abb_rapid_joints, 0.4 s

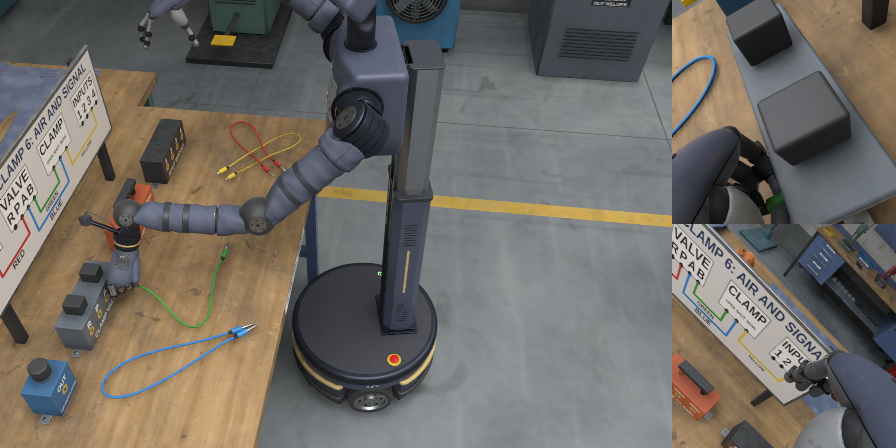R joints 126 19 -83 89 -91 97 -110, 503 -17 530, 0 0 -100, 100 0 0, 96, tips 15 -12 123, 21 106 124, 4 106 125, -13 107 122, -28 104 102. L joints 47 10 -11 52 -7 -86 87, 687 315 33, 15 -27 -95, -16 -96 25, 1, tips 14 -36 105, 18 -57 107, 6 -45 63, -10 -43 55, -22 -42 51. Torso joints 787. Base. Camera 220 1434 1366, -6 -70 -72, -100 8 0
T_ROB_R: MoveAbsJ [126.5,19.2,-83.1,88.8,-90.6,96.7,-110.4], vmax, fine, tool0;
T_ROB_R: g_MoveTo 96.0;
T_ROB_R: Set_thumb [14.9,-12.0,123.1];
T_ROB_R: Set_index [21.1,105.6,124.2];
T_ROB_R: Set_middle [3.9,106.3,125.3];
T_ROB_R: Set_ring [-12.5,106.7,121.6];
T_ROB_R: Set_little [-28.1,104.4,102.2];
T_ROB_L: MoveAbsJ [47.0,9.9,-11.1,51.7,-6.5,-85.8,87.5], vmax, fine, tool0;
T_ROB_L: g_MoveTo 0.8;
T_ROB_L: Set_thumb [14.0,-35.5,104.6];
T_ROB_L: Set_index [18.5,-57.1,107.4];
T_ROB_L: Set_middle [6.3,-45.5,62.8];
T_ROB_L: Set_ring [-9.8,-42.9,55.5];
T_ROB_L: Set_little [-21.8,-41.9,50.5];
Set_torso [786.7];
Set_base [0.0,0.0,0.0];

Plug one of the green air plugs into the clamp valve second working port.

T_ROB_R: MoveAbsJ [126.1,19.2,-83.3,88.2,-90.8,96.5,-110.9], vmax, fine, tool0;
T_ROB_L: MoveAbsJ [48.0,9.5,-11.4,50.0,-6.5,-84.7,87.3], vmax, fine, tool0;
T_ROB_L: g_MoveTo 0.0;
T_ROB_L: Set_thumb [20.3,-52.7,95.4];
T_ROB_L: Set_index [22.5,-39.7,96.4];
T_ROB_L: Set_middle [6.3,-45.5,62.9];
T_ROB_L: Set_ring [-10.1,-43.3,55.7];
T_ROB_L: Set_little [-21.1,-41.1,51.3];
